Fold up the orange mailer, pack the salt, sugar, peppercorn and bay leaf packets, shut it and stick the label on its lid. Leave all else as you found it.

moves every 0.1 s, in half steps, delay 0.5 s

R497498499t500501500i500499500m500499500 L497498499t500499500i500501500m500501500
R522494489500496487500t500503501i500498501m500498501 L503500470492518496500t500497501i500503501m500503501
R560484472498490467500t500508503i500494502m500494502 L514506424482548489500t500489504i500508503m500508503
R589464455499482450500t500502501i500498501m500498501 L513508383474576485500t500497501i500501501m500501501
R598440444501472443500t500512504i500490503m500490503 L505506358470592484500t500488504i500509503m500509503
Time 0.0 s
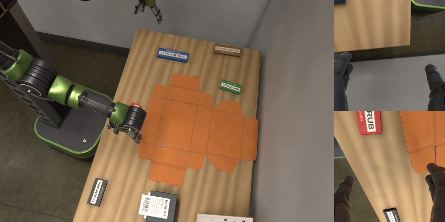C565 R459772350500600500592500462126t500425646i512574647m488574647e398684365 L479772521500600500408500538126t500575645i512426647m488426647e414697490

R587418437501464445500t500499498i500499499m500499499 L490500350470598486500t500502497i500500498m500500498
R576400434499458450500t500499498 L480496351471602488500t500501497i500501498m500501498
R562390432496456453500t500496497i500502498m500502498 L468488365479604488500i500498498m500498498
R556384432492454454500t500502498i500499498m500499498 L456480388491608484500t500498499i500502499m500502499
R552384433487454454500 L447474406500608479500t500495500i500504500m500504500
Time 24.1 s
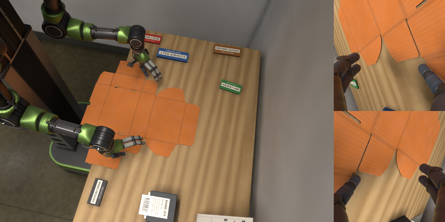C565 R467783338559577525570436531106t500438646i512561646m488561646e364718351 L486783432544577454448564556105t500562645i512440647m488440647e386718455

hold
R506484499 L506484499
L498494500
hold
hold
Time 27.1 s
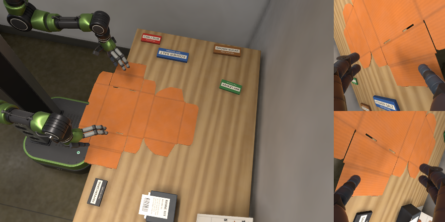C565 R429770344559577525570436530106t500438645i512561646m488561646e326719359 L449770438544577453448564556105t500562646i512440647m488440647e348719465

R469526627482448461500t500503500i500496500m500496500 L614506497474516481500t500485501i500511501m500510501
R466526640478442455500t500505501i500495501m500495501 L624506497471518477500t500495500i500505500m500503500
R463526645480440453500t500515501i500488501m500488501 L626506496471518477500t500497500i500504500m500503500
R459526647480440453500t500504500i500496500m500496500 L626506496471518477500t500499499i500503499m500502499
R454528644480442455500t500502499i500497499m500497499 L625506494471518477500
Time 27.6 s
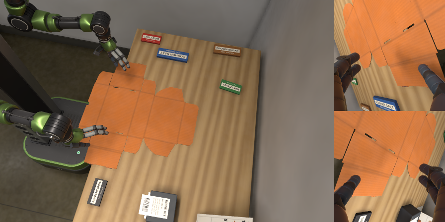C565 R429770345560576526569435532105t500438645i512560646m488560646e325719359 L450770438544576452448565556105t500562646i512440647m488440647e349719465

R454532634481446457500t500502499i500498499m500498499 L625508494471518477500t500496500i500504500
R467540597487458468500t500515499i500489500m500489500 L619514494469520478500t500497500i500503500m500504500
R481546557494474481500t500504500i500495500m500495500 L609522494467520478500m500504500
R494550522t500503500i500496500m500496500 L588534492467520480500t500498500i500502500m500501500
R499548504t500499500i500498500m500498500 L568542492468520482500t500491500i500507500m500506500
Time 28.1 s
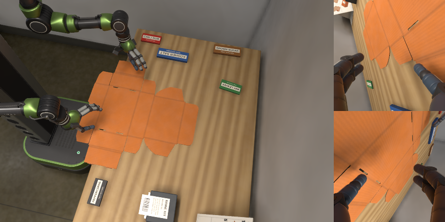C565 R423776372567563540531428562082t500451647i512550647m488550647e307714350 L474772437547558433465581546090t500553646i512448647m488445647e368721463

R500536498 L542534493477514486500t500498500i500502500m500501500
R499524494t500503500i500497500m500497500 L519518494t500501500i500499500m500502500
R499514494t500503500 L512506477i500497500
R499508494t500511498i500491499m500491499 L515500454
R497506495t500521496i500483498m500483498 L521500432
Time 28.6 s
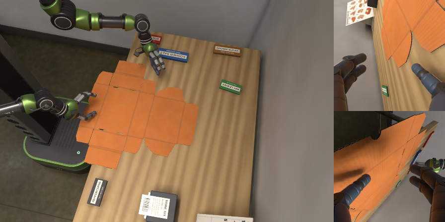C565 R418784390566553552499431572071t500456646i512544647m488544647e308713337 L498775435543534416484594530081t500549646i512452647m488450647e395716467

R499506494t500526493i500479496m500479496 L525500425
R499506494t500520494i500481496m500481496 L527500423
R501504494t500489504i500503502m500503502 L525500425
R499504494t500483506i500509503m500509503 L517498445
R499502494t500486505i500508503m500508503
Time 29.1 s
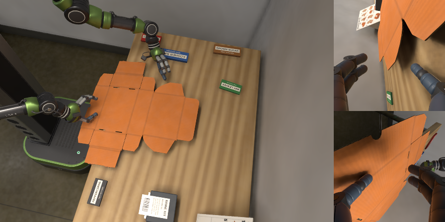C565 R418789390566553553498431572061t500462645i512540647m488540647e309713339 L504779431539522411492597521078t500548646i512453647m488453647e408710468

R499492494t500493502 L502498489
R502478491t500498501i500497500m500497500
R518466488493502495500t500502500
R538466484488504490500t500511497i500492498m500492498
R561474479478506484500t500521493i500485496m500485496
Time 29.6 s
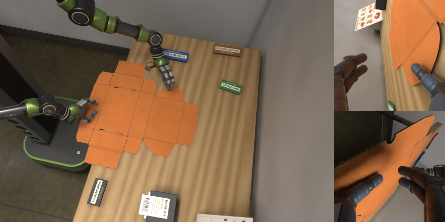C565 R418790388566553553498430572033t500476644i512526646m488526646e309713340 L510779416539523411491597521078t500548646i512453647m488453647e415706463

R578488474471508479500t500524490i500482494m500482494
R586500472467508478500t500496503i500499502m500499502
R584508472467508478500t500496504i500501502m500501502
R563518477476506483500t500488507i500506504m500506504
R538528484485504489500t500500501i500499500m500499500
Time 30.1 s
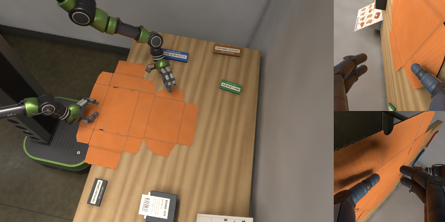C565 R421786387568553551498433574033t500476645i512526646m488526646e308713341 L510779415539523411491597521078t500548646i512453647m488453647e416705462

R516536489t500498502i500500501m500500501
R505536493498502498500t500504499i500497499m500497499
R499528496t500512495i500491497m500491497
Rt500502500i500499500m500499500
Rt500495502i500501501m500501501
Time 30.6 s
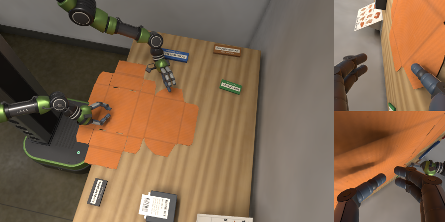C565 R437786381577552537493449586015t500485644i512517645m488517645e318717345 L510780415539523411491597521078t500548646i512453647m488453647e416705462

Rt500489504i500504502m500504502
Rt500487504
Rt500486505
Rt500486505
Rt500485505
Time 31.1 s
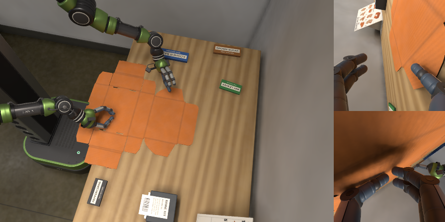C565 R439792379579551535493452587002t500492642i512512644m488512644e322718347 L510779415539523411491597521078t500548646i512453647m488453647e416705462

Rt500485504 L500498498
Rt500484504
Rt500483504
Rt500482504 L500498498
Rt500482504
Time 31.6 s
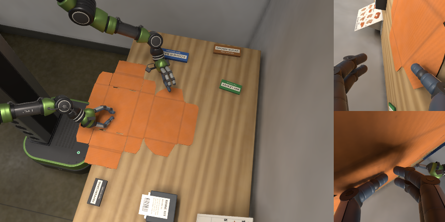C565 R439792380579551535493452587010t500489644i512515646m488515646e322718346 L510779415539523411491597521078t500548646i512453647m488453647e416705462

Rt500482504
Rt500481504 L500498498
R497504496 L496498509
R498494498t500481504 L487498533
R496486501t500482504 L479498557
R495476505 L472496571
R481476508505498505500t500489502 L471496576
R453480510517496513500t500495501 L468500574
R427484511528492519500t500508499 L472504561
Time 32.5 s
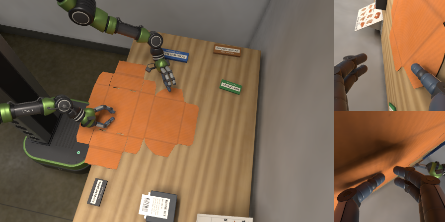C565 R440791380579551535493452587015t500483645i512515646m488515646e322718346 L510779416539523411491597521078t500548646i512453647m488453647e416705462

R409488513535490523500t500514497 L481502539
R413494514535490521500t500514497
R433506512528492519500
R457520507519494512500 L498500500
R477528505511496506500
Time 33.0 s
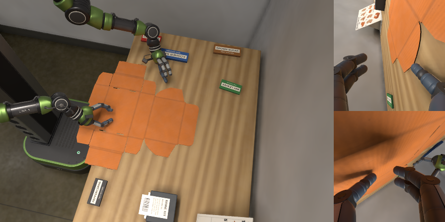C565 R436787381576553538494448585031t500468649i512515646m488515646e319717345 L505779430539523411491597521078t500548646i512453647m488453647e409710467

R488534502
R494534501
R496530499
hold
hold
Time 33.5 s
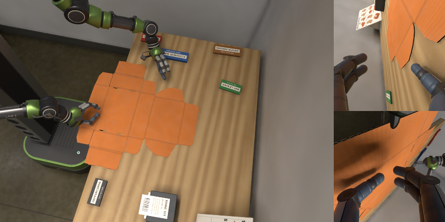C565 R421788384567553552498432573016t500482646i512515646m488515646e308714344 L503780433539523411491597521078t500548646i512453647m488453647e407710469

R498504500t500498501
Rt500497501
hold
hold
Rt500497501
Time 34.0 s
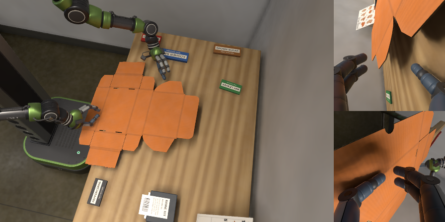C565 R420794384566553553498430572014t500485645i512515646m488515646e309714345 L504780433539523411491597521078t500548646i512453647m488453647e407710469

Rt500496501 L498498500
L496498501
hold
hold
L498498500
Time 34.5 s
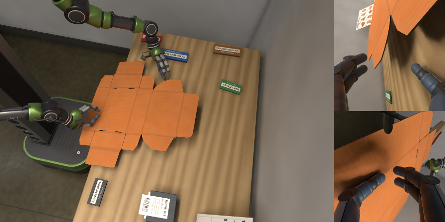C565 R420794384566553553498430572014t500484645i512515646m488515646e309714345 L504780433539523411491597521078t500548646i512453647m488453647e407710469

hold
Rt500496501
L500498498
L508498478
L515496452
L523496432
R500498498 L525496423
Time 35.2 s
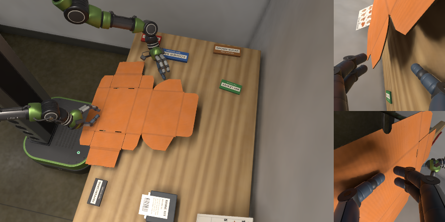C565 R420794384566553553498430572015t500483645i512515646m488515646e309714345 L503780434539523411491597521078t500548646i512453647m488453647e407710469

R500488498 L526496421
R500476500 L523496424
R502464500 L517496443
R506460499498500498500t500498500 L508498468
R531464492488504490500
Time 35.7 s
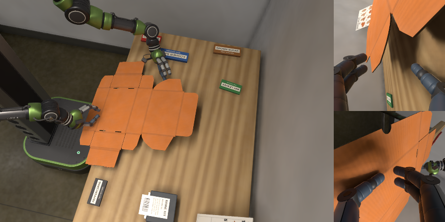C565 R420794384566553553498430572016t500483646i512515646m488515646e309714345 L505780428539523411491597521078t500548646i512453647m488453647e409709467

R558472484476506483500t500502500
R583482479465510477500
R595490476462510473500t500502500
R579506479469510478500
R552522487478506484500
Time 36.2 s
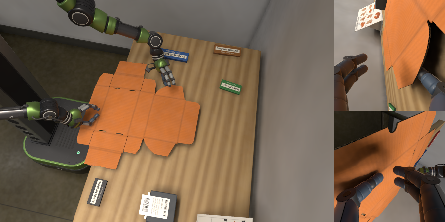C565 R421790384566553553498431572018t500480646i512515646m488515646e307714344 L510779415539523411491597521079t500549646i512453647m488453647e415706462

R525534493
R507536496
R500526500
R496518499
hold
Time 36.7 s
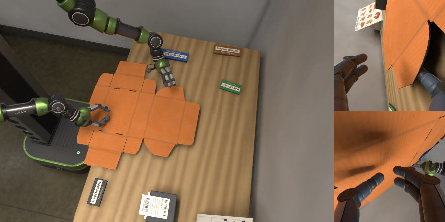C565 R436786379576552538493447585016t500482646i512515646m488515646e317717345 L510779414539523411491597521079t500549646i512453647m488453647e415706462

hold
Rt500496501 Lt500498500
R494508501500500502500
Rt500494502
Lt500497500
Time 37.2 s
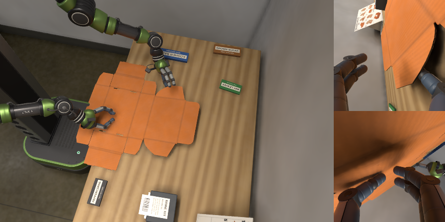C565 R440791378579551535492452587013t500485645i512515646m488515646e321718347 L510779414539523411491597521080t500550646i512453647m488453647e415706462

R494510501t500493502 L500486498498504500500t500501500i500497500m500497500
Rt500493503 L500460490496516501500
R496512501t500492503 L498430488495530503500t500504500i500495500m500495500
L487404495493540504500t500503500
Rt500492503 L473390506491546506500t500505500i500494500m500494500
Rt500491503 L456386513489546508500i500496500
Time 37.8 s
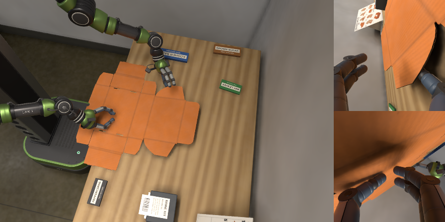C565 R440791378579551534492453588013t500486644i512515646m488515646e321718347 L510779414539523411491597521080t500550645i512453647m488452647e415706462

Rt500490503 L441390518488542511500t500503501i500494500m500494500
Rt500489503 L427400521488536513500t500501501
Rt500488503 L415412524491530514500t500502501i500495500m500495500
Rt500488504 L405426524493524516500
Rt500488504 L395442526495518517500t500498501
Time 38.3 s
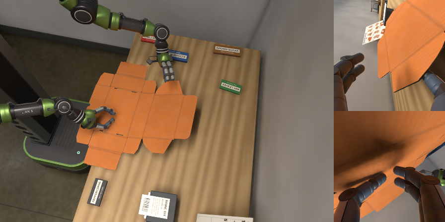C565 R440791378579550534492453588012t500486644i512515646m488515646e321718347 L507764413518519404493598518095t500559645i512446647m488446647e418704463

Rt500487504 L386462524496512519500t500496501
L384482522497508517500t500495501
Rt500487504 L384504520501506514500t500495501
Rt500486504 L391524515504506511500t500496501
L405542505509508506500
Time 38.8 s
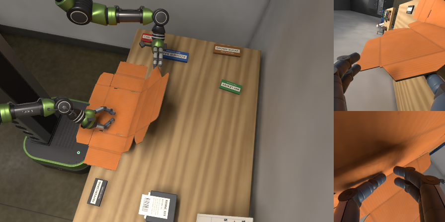C565 R440791378579551534492453588013t500485645i512515646m488515646e321718347 L491746418495514401488598515109t500566645i512440647m488440647e412708465

Rt500486504 L425550493513510503500t500498500
Rt500485504 L446554485516512501500
R496514499 L459554478518512496500t500501500
L466552476521512492500t500503499
Rt500485504 L473544477518510490500t500504499
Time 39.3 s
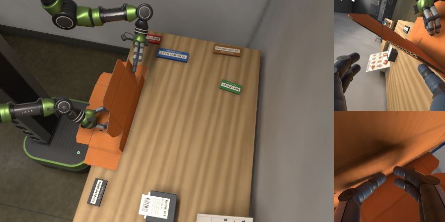C565 R440791378579550534492453588014t500485645i512515646m488515646e321718347 L469744422489515402479596517104t500561646i512440647m488439647e394716466

Rt500484504 L483528485t500504499
L490514492505504497500t500504499
hold
Rt500484503 Lt500504499
Rt500483503
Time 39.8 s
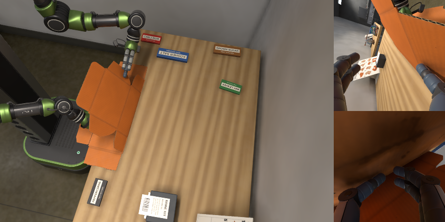C565 R440791378579550534492453588014t500485645i512515646m488515646e321718347 L458755419482527405483594530102t500559646i512440647m488439647e386718464

hold
hold
Rt500483504 L509486506495496503500
L527456521483490508500
L549432529474486512500
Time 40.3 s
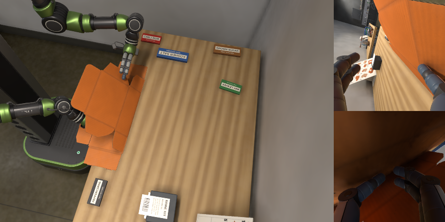C565 R440791379579550534492453588014t500484645i512515646m488515646e321718347 L456758418480531407486593534104t500561645i512440647m488439647e384719463

Rt500483504 L571420526471484508500
L582428514476490491500
L589446498483498459500
L579472486491508426500t500500501
Rt500482504 L559500482498514402500t500499501
L535522482502516393500
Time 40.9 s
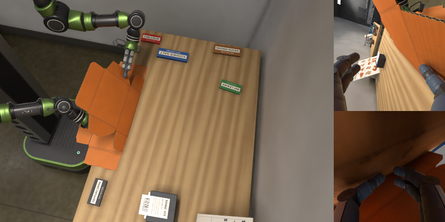C565 R440791379579550535492452588015t500484645i512515646m488515646e321718347 L460753420484523404482595526106t500563645i512440647m488439647e386718464

L521540485505516397500t500498500
L512548489507512407500
L510552490508510419500
L509552492508508431500t500498500i500501500m500501500
L511552492507508445500t500489501i500509501m500508501
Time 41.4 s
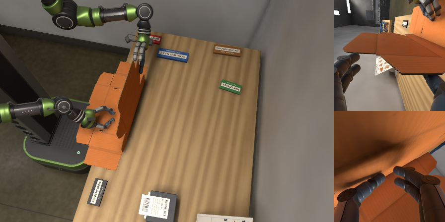C565 R440791379579550534492452588015t500484645i512515646m488515646e321718347 L476743420488516402511598514107t500564645i512440647m488439647e394716465

R497510496t500482505 L513550493508506458500t500479501i500516501m500515501
R497498495 L515548495507504466500t500468499i500525500m500525500
R498488492501502504500 L516546499510500471500t500474497i500521499m500521499
R500478490 L516548507515494474500t500510499i500494499m500495499
R506472489503500514500t500484501i500503500m500503500 L508552519525482483500t500521499i500488499m500489499
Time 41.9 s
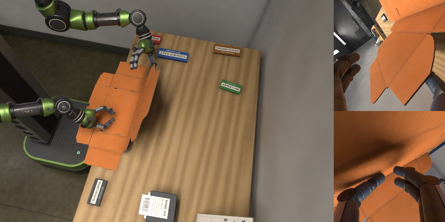C565 R440791379579550534492452588015t500483645i512515646m488515646e321718347 L479752418492526404569571513104t500562646i512440647m488440647e386718464

R518468490507494535500t500490500 L498554531534464497500t500520500
R529464492514488558500t500498498i500504500m500504500 L490556533541448510500t500502499i500500499m500500499
R540470496521482579500t500509497i500504500m500504500 L486568511541440522500t500498500i500501500m500501500
R545480499523476589500t500509497i500506501m500506501 L489576486536438527500m500501500
R539500502522478577500t500508498 L495560477525454521500
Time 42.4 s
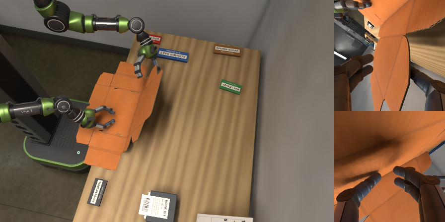C565 R440789378579551534493452588025t500474649i512515646m488515646e320718347 L483762418497533406585551515053t500533645i512463647m488462647e385719464

R527520505516482556500t500503498i500504500m500504500
R513538503509490533500t500501499i500502500m500502500
R503542504 L496502501502496502500
R496532501
R494522501 L496498501
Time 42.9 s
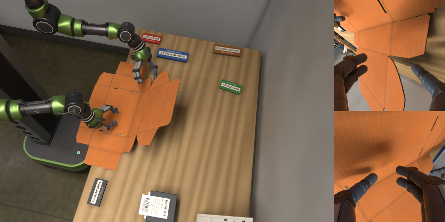C565 R445785376552574544507445583032t500471647i512521646m488521646e334720353 L482775421521557421570548553079t500549645i512453646m488453647e374720462

Rt500495502
Rt500492503
Rt500490504
Rt500487505
Rt500486505
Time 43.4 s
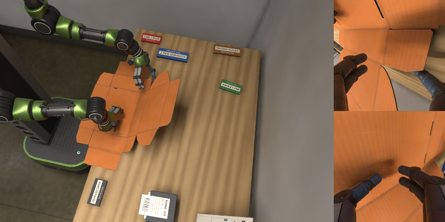C565 R449790377528580553515442580028t500479643i512524647m488524647e351720355 L482780419527563427561548564079t500549645i512452647m488453647e372720462

Rt500484505
Rt500483505 L500500502
Rt500481505
Rt500480505 L500500502
Rt500479505
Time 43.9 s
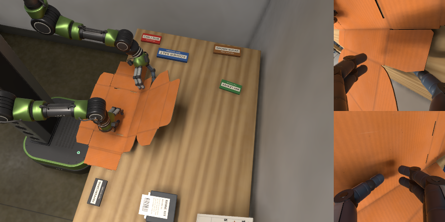C565 R449790376528581552515443580025t500482643i512524647m488524647e351720355 L482780419527563427561548564079t500549645i512452647m488453647e373720462

Rt500478504
R497516505t500477504
Rt500476504
R497510505t500475504 L519486504488496511500t500502500i500497500m500497500
R497496505t500474504 L552458514469486529500
R496486503t500495502i500498500m500498500 L582432520451480549500t500505500i500495500m500495500
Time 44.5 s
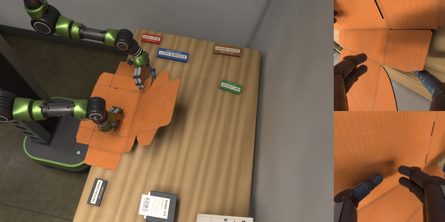C565 R449790376528581552515443580027t500480644i512524647m488524647e351720355 L482780420527563427561548564079t500549645i512452647m488453647e373720462

R496476499t500505499i500495499m500495499 L593416517441478561500
R487474499497504484500t500517494i500490497m500490497 L585414505438484568500t500506500i500494500m500494500
R475472499491512455500t500527489i500483494m500483494 L562416485441492569500i500496500m500496500
R460484502483520428500t500523490i500483494m500483494 L541422473445500569500t500505500i500494500m500494500
R449496502480524412500t500493503i500504502m500504502 L527430464448506566500i500496500
R450506504480520412500t500493505i500503503m500503503 L521440465456506556500
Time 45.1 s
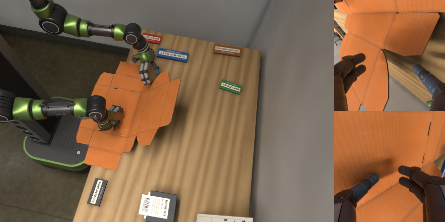C565 R449788377528581552516443580034t500473647i512524647m488524647e351720355 L491774422523554419546567558086t500552645i512449647m488449647e381719462

R460520506485514430500t500486508i500508505m500508505 L515460474471506539500
R475532507492508451500 Lt500501500
R487542505t500495502 L503494495495502507500
R493540504
R494526501
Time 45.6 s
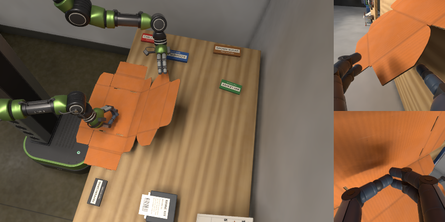C565 R444785377560569540504447585001t500493640i512511643m488511643e331720353 L502758417507524403503597525099t500558645i512442647m488442647e410709464

L496498501
hold
hold
R496512501t500496502 L473476506498508502500t500502500i500498500m500498500
R496514501 L448452513495514507500i500497500
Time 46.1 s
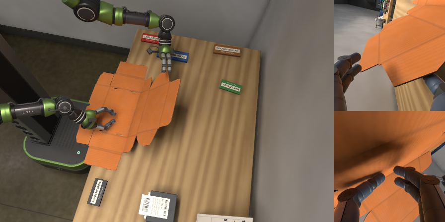C565 R441791377579552533495452587015t500484645i512516647m488516647e321718347 L504754415503516401491598516100t500559645i512442647m488442647e421702465

L421438521494518511500t500502500m500498500
Rt500493503 L409440523495516513500
L401454525497514515500t500501500
Rt500492503 L395470526497512515500
Rt500491503 L391488525499508515500
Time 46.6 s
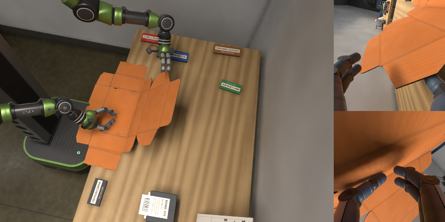C565 R441791377580551533494452588013t500486644i512516647m488516647e322718347 L502752415501516401491598515102t500560645i512441647m488441647e420702465

Rt500490503 L390504523501506514500
L395522516504506509500
Rt500489504 L406538507508508507500
Rt500489504 L424546497513508501500
R496514501t500488504 L445550489514510499500
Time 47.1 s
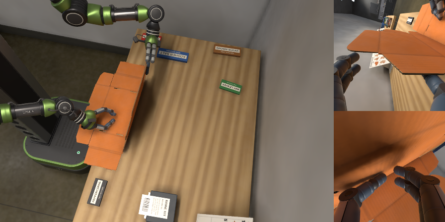C565 R441791377580551533494452588012t500487644i512516647m488516647e322718347 L483742420491513401483598515105t500562645i512439647m488440647e407711466

L461550481518510496500
Rt500487504 L471550477520510496500
L476550472521510494500
Rt500486504 L480546472520508490500
L487534478516506490500
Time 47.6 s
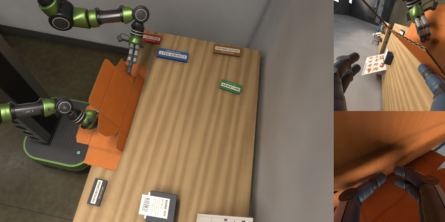C565 R441791377580551533494452588013t500486645i512516647m488516647e322718347 L463748422486518403479596520105t500562645i512439647m488440647e390717465

Rt500485504
hold
Lt500502500
Rt500484504
hold
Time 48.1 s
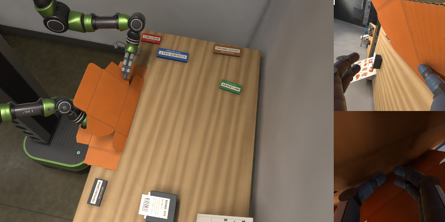C565 R441791377580551533494452588014t500485645i512516647m488516647e322718347 L458758417481531407485593534105t500561646i512439647m488440647e386718463

hold
Rt500483504
hold
Rt500482504 Lt500503500
Lt500503499
hold
Rt500482503
hold
Rt500481504
Rt500481504
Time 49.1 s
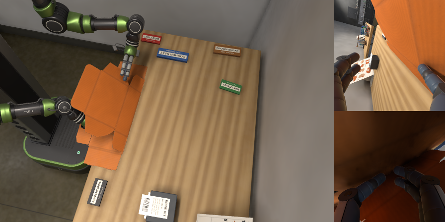C565 R440791377580550533494452588014t500485645i512516647m488516647e322718347 L457760417480534408487592537105t500561646i512439647m488440647e384719463

hold
R495516497500500502500
hold
Rt500481504
hold
L500494502498500502500
R497516496 L512468518485494507500
L530438535472488514500
Rt500480505 L553418538468484513500
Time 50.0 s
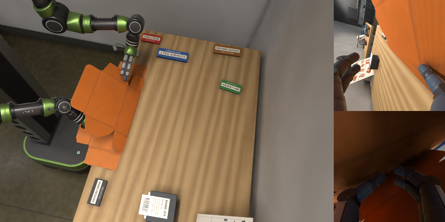C565 R440791378580550533494452588015t500484645i512516647m488516647e322718347 L457760417480534408487592537105t500562645i512439647m488440647e384719463

L572414530468486505500
L586430511477494478500t500499500
L591452493483502448500
L576482482493510418500
L553508481500514400500
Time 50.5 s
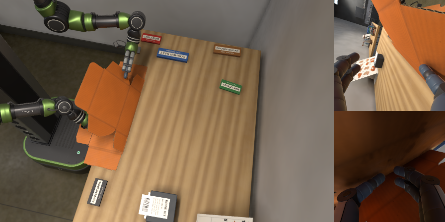C565 R440791378580550533493452588015t500484645i512516647m488516647e322718347 L460754420483525405482594528107t500563645i512439647m488440647e386718463

L531530483504516393500
L520544486505516397500
L512550487506514409500
L510554490508510421500t500497501i500503500m500502500
Rt500480504 L511554492507508437500t500492502i500505501m500504501
